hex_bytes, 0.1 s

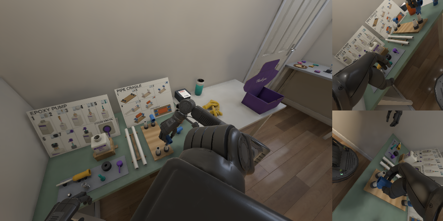R 13 560 382, -1 100 6, -90 1 -44, 21, tips 15 29 124, 24 66 125, 7 66 125, -10 42 56, -22 42 51. L -305 566 67, 0 99 17, -1 17 -99, 35, tips 15 -22 124, 24 -72 126, 6 -72 125, -10 -40 66, -21 -39 59. Base. Head -59 42. Camera 705, 0 67 74, 100 0 0

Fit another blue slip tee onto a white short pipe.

7FC81E8288078207F4EEB800800800800800800800800800800800800800800800800800800800800800A35800800800800800800800800800800800800800800800800800800800800
